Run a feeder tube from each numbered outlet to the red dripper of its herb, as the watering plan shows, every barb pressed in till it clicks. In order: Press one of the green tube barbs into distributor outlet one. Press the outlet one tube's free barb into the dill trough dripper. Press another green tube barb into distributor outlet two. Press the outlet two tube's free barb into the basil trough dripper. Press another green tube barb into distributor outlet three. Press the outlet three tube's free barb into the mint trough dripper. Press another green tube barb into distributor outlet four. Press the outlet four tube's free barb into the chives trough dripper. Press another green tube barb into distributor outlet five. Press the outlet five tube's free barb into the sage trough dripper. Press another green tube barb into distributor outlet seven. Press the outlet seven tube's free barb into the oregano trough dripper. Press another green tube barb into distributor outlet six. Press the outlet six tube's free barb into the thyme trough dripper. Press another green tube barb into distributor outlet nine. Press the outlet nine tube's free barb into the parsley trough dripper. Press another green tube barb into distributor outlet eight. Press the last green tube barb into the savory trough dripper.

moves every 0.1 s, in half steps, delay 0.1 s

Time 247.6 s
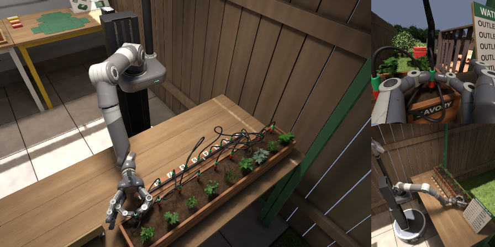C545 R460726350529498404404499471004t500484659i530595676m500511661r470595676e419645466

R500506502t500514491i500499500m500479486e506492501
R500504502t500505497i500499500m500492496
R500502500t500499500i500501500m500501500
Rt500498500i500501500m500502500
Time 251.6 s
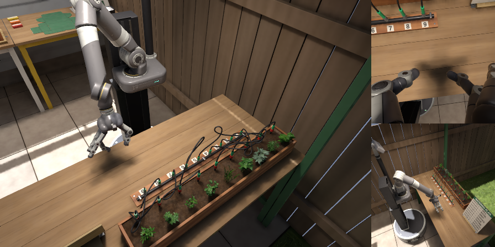C545 R426724434515594470411500455064t500455670i530625657m500543672r470623659e398588522

hold
hold
hold
hold
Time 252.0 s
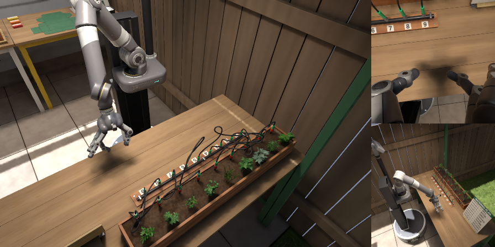C545 R426724434515594470411500455064t500455670i530625657m500543672r470623659e398588522

done
